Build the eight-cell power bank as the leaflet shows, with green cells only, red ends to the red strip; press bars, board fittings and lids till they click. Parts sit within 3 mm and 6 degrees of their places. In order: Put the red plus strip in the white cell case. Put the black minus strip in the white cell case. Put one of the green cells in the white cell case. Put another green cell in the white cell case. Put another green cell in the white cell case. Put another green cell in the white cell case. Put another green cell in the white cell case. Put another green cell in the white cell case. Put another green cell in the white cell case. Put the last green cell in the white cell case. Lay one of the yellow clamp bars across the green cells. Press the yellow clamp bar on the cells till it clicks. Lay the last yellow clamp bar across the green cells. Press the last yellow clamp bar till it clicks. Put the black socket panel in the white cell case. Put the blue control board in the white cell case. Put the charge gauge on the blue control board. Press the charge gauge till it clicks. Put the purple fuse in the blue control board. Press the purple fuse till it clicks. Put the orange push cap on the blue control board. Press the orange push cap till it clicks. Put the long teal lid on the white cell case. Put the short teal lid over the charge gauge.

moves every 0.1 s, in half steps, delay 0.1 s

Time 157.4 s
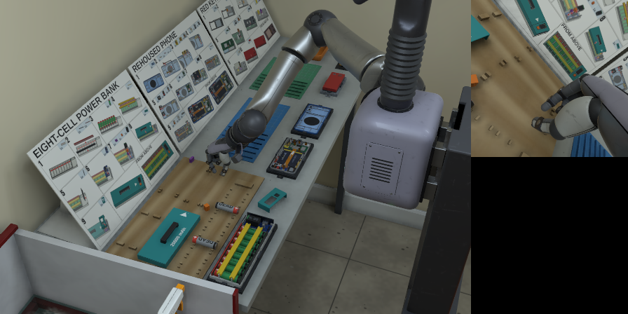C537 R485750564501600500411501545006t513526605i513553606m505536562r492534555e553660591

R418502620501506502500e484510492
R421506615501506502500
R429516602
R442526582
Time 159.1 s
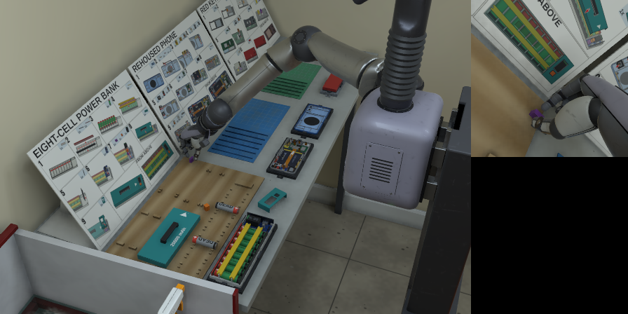C537 R465760592500600500413500549006t513526605i513553606m505536563r492534555e544669586

hold
Rt500506500i501494500
Rt500507500
Rt500507500i501493500
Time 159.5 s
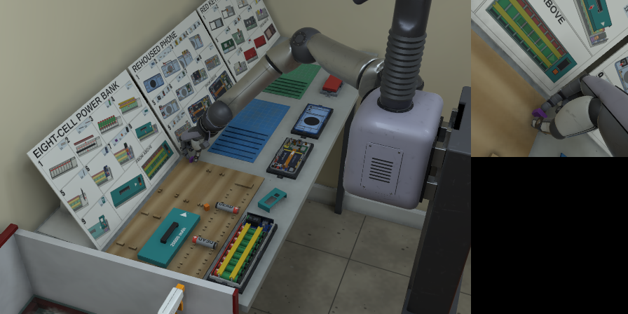C537 R466761592500600500413500549004t513527605i513552606m505536563r492534555e544670586

Rt500507499i501493499
Rt500505498i501495498
R499502498t500509496i501491496m500500498r500500498
R499500498t501508497m500500497
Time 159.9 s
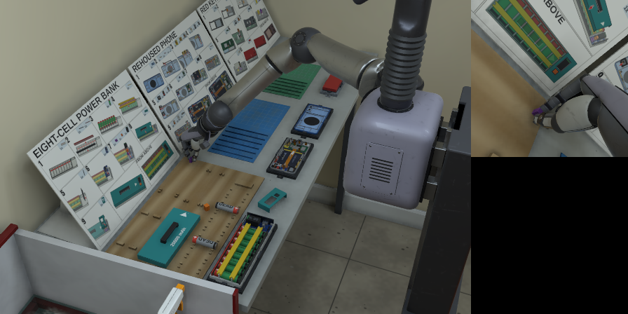C537 R466761592500600500413500549000t513532605i514548606m505536563r492534555e544670586

R499490498t501510497i501490497r500500497
R502476496m500500497
R511458484
R525446466m500500497r500500498e529460518
